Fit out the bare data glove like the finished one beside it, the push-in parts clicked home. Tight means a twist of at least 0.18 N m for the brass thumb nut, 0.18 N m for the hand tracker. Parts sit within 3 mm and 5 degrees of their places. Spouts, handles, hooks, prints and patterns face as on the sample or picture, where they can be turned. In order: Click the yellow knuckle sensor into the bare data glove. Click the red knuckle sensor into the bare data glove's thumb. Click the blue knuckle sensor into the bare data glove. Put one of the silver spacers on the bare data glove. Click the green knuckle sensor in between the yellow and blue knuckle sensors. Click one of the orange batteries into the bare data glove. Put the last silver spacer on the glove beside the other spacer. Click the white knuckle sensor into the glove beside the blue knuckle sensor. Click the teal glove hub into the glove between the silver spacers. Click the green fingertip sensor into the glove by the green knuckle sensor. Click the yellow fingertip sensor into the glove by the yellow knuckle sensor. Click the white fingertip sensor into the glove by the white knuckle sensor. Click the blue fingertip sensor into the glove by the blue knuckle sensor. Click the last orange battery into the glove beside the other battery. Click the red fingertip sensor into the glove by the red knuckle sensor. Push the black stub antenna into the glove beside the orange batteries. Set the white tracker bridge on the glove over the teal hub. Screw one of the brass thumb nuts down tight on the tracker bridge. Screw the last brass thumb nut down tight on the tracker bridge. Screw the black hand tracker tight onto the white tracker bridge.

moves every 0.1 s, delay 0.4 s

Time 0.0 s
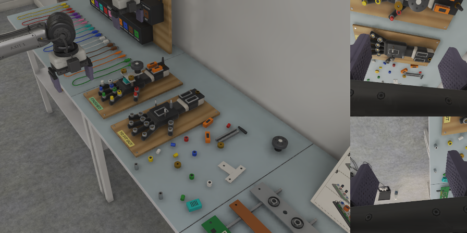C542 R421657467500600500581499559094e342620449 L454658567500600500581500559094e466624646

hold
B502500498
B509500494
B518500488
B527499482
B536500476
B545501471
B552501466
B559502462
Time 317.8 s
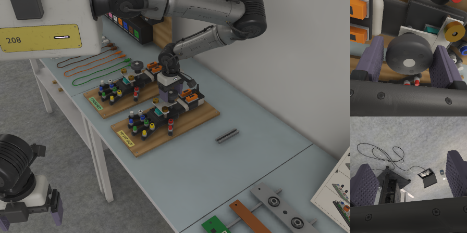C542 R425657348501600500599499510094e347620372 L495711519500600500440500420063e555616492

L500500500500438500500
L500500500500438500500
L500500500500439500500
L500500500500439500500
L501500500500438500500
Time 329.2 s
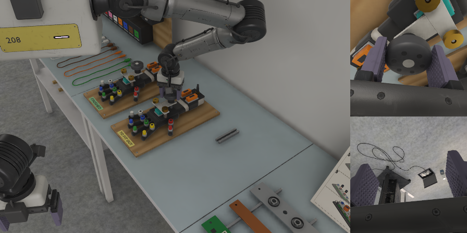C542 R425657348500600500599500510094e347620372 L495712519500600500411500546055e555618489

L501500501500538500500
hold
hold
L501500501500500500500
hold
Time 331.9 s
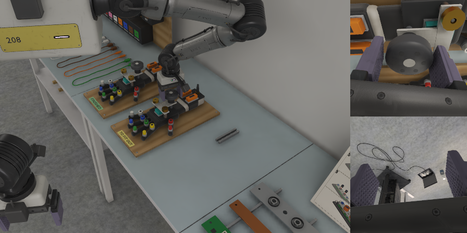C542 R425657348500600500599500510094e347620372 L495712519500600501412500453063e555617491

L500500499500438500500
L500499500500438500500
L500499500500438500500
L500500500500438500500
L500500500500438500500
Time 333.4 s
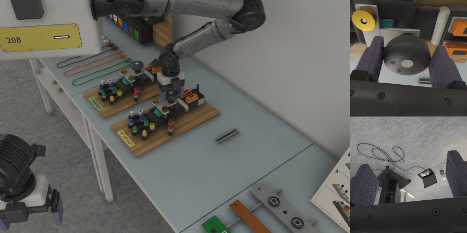C542 R425657348500600500599500510094e347620372 L495712519500600500582500557063e554613498

L500500500500500500460
L500500500500500500460
L500500500500500500460
L501500501500500500490
L501500501500500500490
L501500501500504500490
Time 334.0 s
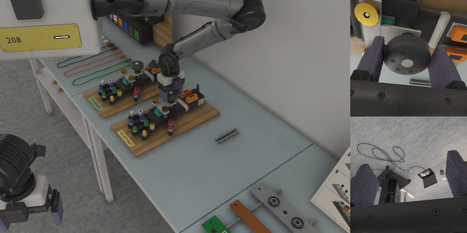C542 R425657348500600500599500510094e347620372 L495712519500600500581500559056e554613498

L501500501500525500500e501502495
L501500501500547500500
L501500501500560500500
L501500501500562500500
L501500501500562500500
L501500501500562500500
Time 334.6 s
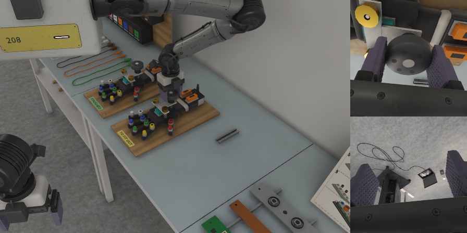C542 R425657348500600500599500510094e347620372 L495712519500600500592500540055e554614497

L501500501500562500500
L501500501500562500500
L501500501500562500500
L501500501500562500500e501504492
L501500501500562500500
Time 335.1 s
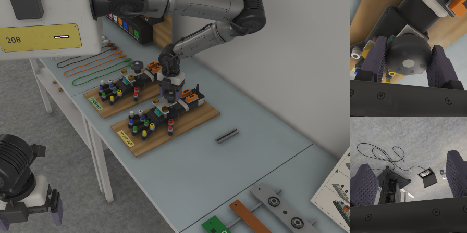C542 R425657348500600500599500510094e347620372 L495712519500600500578500438055e554614495

L501500501500562500500
L501500501500562500500
L501500501500562500500
L501500501500562500500
L501500501500562500500
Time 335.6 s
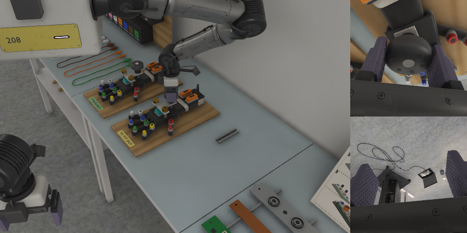C542 R425657348500600500599500510094e347620372 L495712519499600500481500402055e555616492

L501500501500562500500
L501500501500562500500
L501500501500562500500
L501500501500562500500e500505492
L501500501500563500500
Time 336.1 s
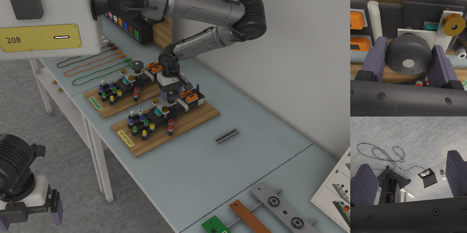C542 R425657348500600500599500510094e347620372 L495712519500600501404500472055e555617491

L501500501500562500500
L501500501500562500500
L501500501500558500500
L501500501500538500500
L501500501500516500500
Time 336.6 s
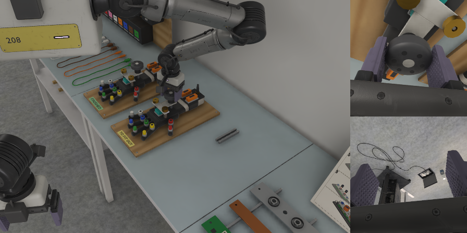C542 R425657348500600500599500510094e347620372 L495712519500600501423500564055e554619488

hold
hold
L501500501500499500510
L501500501500499500508
hold
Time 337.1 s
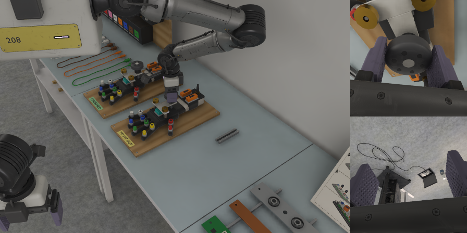C542 R425657348500600500599500510094e347620372 L495712519500600500491500600055e554620486

hold
L499501499500496500500
L500500499500476500500
L500500500500454500500
L500500501500442500500
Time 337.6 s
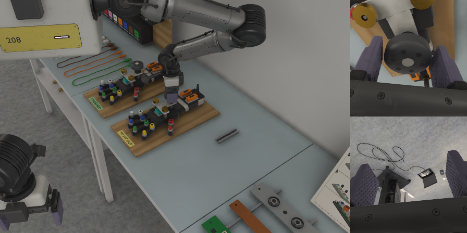C542 R425657348501600500599499510094e347620372 L495712519500600500490500600065e554620486

L500500501500440500500
L500500500499439500500
L500500500499439500500e500498503
L499500500500439500500
L499500499500439500500
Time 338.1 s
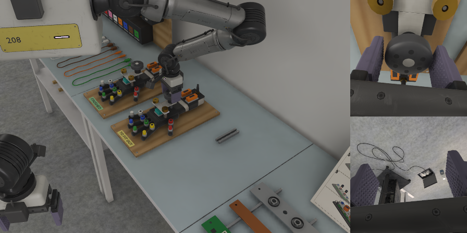C542 R425657348501600500599500510094e347620372 L495712519500600501433500574063e554619489

L500500500500439500500
L500500500500439500500
L500500500500439500500
L499500500500439500500
L500500500500439500500
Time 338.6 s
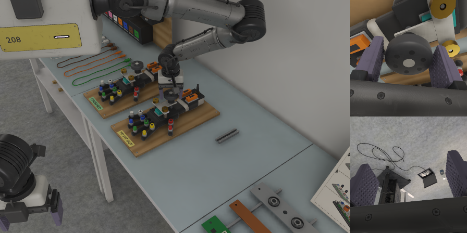C542 R425657348500600500599500510094e347620372 L495712519500600500403500477063e554617491

L500500500500439500500
L500500499500440500500e500499501
L500500500500440500500
L500500499500439500500
L500499501500439500500
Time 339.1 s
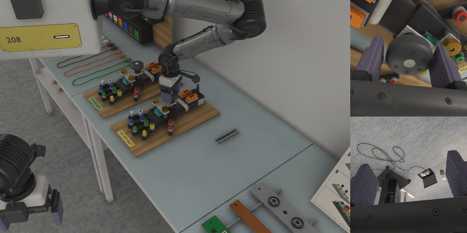C542 R425657348500600500599500510094e347620372 L495712519500600500474500403063e554615494

L501500500500439500500
L501500500500439500500
L501500500500439500500
L500500500500443500500
L500500500500463500500
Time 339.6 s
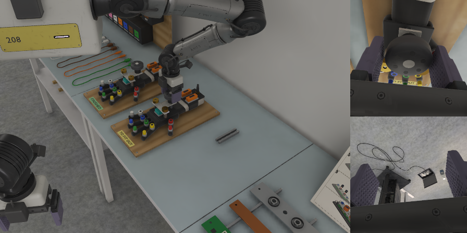C542 R425657348500600500599500510094e347620372 L495712519500600500572500431063e554614495

L500500500500485500500
hold
hold
L500500500500501500494
hold
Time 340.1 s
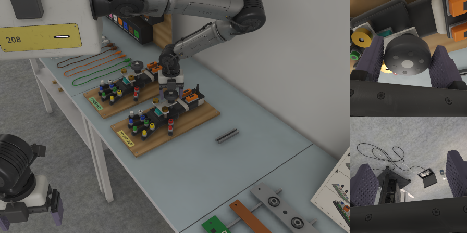C542 R425657348500600500599500510094e347620372 L495712519500600500600500510063e554613497

L500500500500500500500
hold
L500500500500500500494
hold
L501500500500504500500
L501500500500524500500
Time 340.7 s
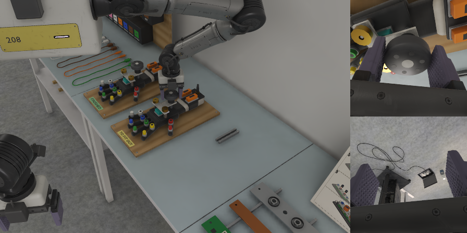C542 R425657348500600500599500510094e347620372 L495712519500600500599500510057e554613497

L501500500500546500494
L501500500500559500500e501504493
L501500500500561500500
L501500500500561500500
L501500500500561500500
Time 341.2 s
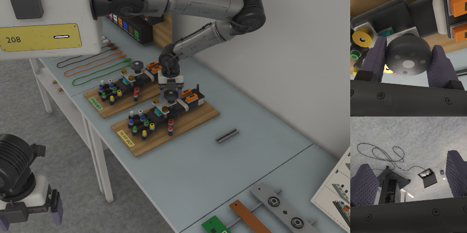C542 R425657348500600500599500510094e347620372 L495712519500600500600500498056e554614497

L500500500500561500500
L500500501500562500500
L500500501500562500500
L500500501500561500500
L500500501500561500500
